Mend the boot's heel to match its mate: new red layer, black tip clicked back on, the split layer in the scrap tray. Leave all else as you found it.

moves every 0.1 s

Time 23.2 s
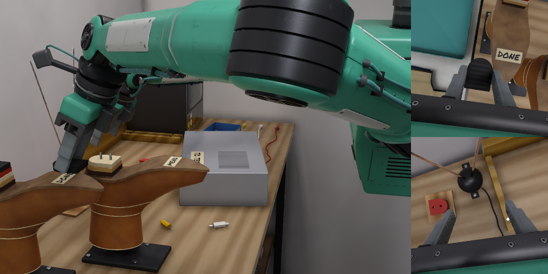C518 R433608577458589517537500593080e535564622 L448575446460591510525500597040e522513364

R469499458
R470503458500500501500
R471508460
R476519468
R483529476
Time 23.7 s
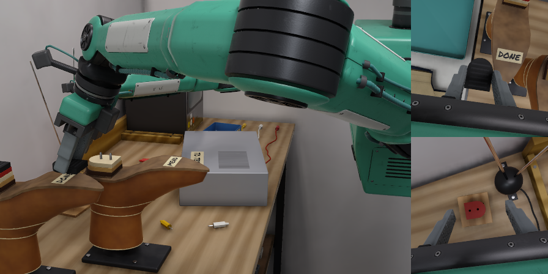C518 R418614556457589517537500593080e521565599 L447575446460591510525500597040e522513364

R491537487
R496539495
R500531499
R502520500
R502509501
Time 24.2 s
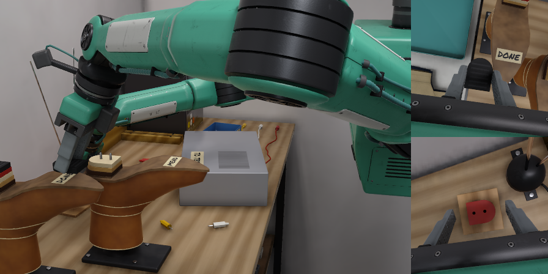C518 R416630553457589517537500593080e520573592 L448575446460591510525500597040e522513364

hold
hold
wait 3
R502499502
hold
hold
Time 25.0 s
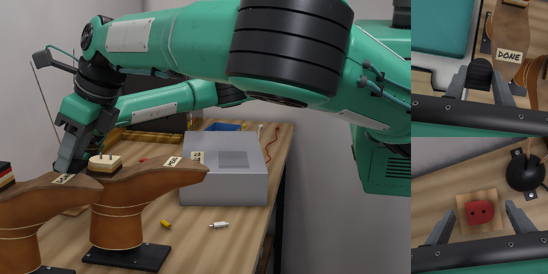C518 R416630553457589517537500593080e520573592 L448575446460591510525500597040e522513364

hold
R501504500
R501510500
R501515500500499500500
R500517500
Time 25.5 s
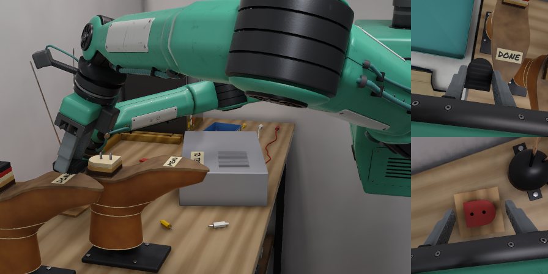C518 R416635553457589517536500593080e520575591 L448575446460591510525500597040e522513364

R501513500
R501507500
R501502501
hold
R502499501
R502499501500500500493
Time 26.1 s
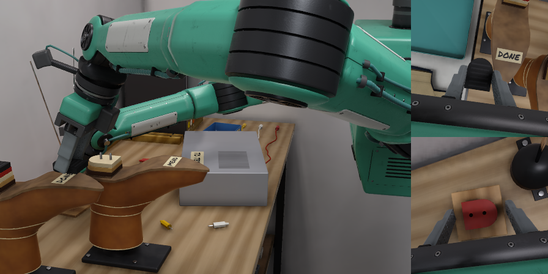C518 R416639553457589517536500593080e520577590 L448575446460591510525500597040e522513364

hold
R501499501500500500493
hold
R501499500500500501493
hold
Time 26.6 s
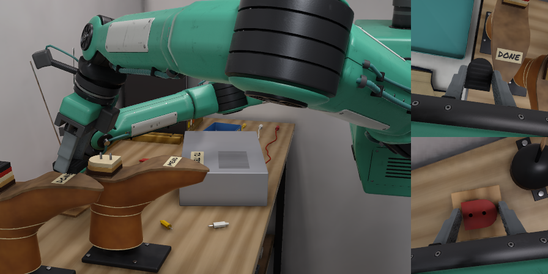C518 R415639553457588517536500593060e520577590 L448575446460591510525500597040e522513364

R502499501500500500493
hold
R501499501500500500494
hold
hold
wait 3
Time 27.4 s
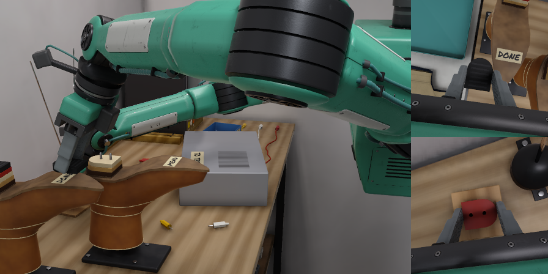C518 R415639553457588517536500593053e520577590 L448575446460591510525500597040e522513364

R502492500
R502485500500498500500
R501476500500493500500
R501469499500488500500
R501465498500484500500
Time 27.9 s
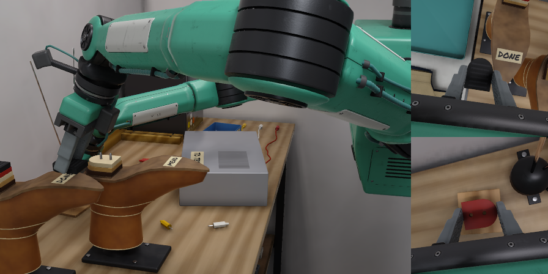C518 R416630553455588513527499596053e520573594 L448575446460591510525500597040e522513364

R501463497499482500500
R503463493499482500500
R505464490500482500500
R508466486500482500500
R510467484500482500500
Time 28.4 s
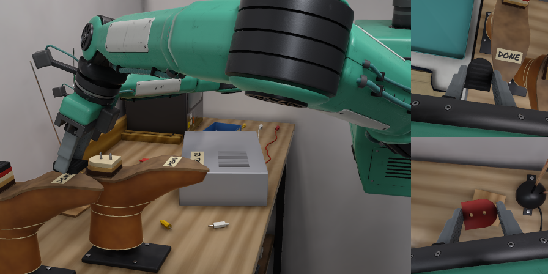C518 R417611548453588497493499600053e522565601 L448575446460591510525500597040e522513364

R511468482499482500500
R511468480499482500500
R512469481500482500500
R512468480500482500500
R512468480500482500500
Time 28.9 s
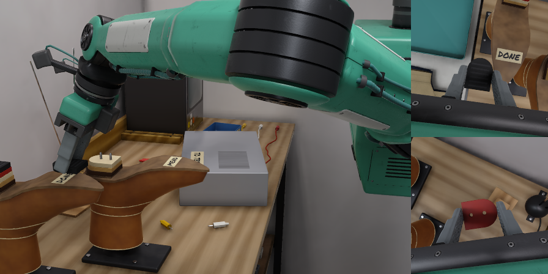C518 R423594538457588482460499592053e522559603 L448575446460591510525500597040e522513364

R513471479500481499500
R514474479500482499500
R516477477499482500500
R517481475499482500500
R518484474500482500500
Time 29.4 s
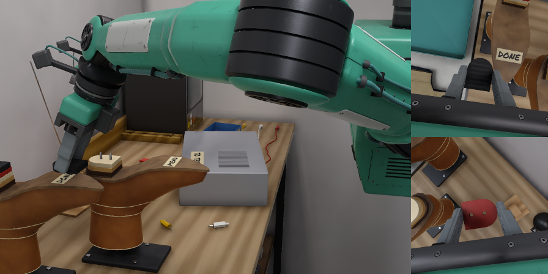C518 R431581525466589468431500573053e520554601 L448575446460591510525500597040e522513364

R519488472500481500500
R520492471499482500500
R521495469499482500500
R522498468500482500500
R523499468500482500500
